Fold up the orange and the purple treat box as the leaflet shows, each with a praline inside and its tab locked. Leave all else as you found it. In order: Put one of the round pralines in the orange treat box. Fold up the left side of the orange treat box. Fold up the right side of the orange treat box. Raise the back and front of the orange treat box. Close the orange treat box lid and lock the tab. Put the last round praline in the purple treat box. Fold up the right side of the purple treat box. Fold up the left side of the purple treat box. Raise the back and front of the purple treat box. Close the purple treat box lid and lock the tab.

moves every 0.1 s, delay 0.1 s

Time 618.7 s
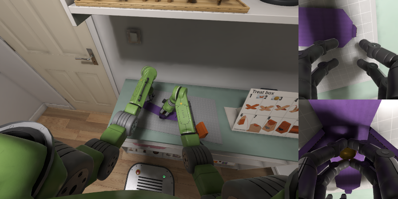C554 R525674350477597512455500411000t519493646i518506646m482508645r482495645e547624266 L493667376491600504411490545031t519524646i518477647m482477646r482523647e471617302

L492502498492501484500t500499500i500501500m500501500r500499500
L492503498492501484500t500492498i500511497m500511497r500489497
L493503499492500484500t500504502i500493503m500493503r500507503
L493505499492500484500
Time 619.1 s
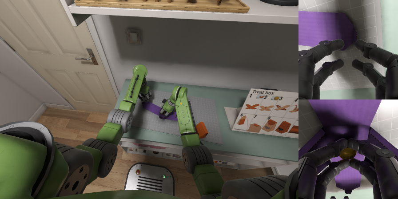C554 R525674350477597512455500411000t519493646i518506646m482508645r482495645e547624266 L491668375512599493412514546016t519517645i518486645m482485645r482514645e465615305

Rt500501499 L493509500492500484500
L493513500493500486500
L494512501495500489500
Rt500502499i500497499 L496510500497500493500
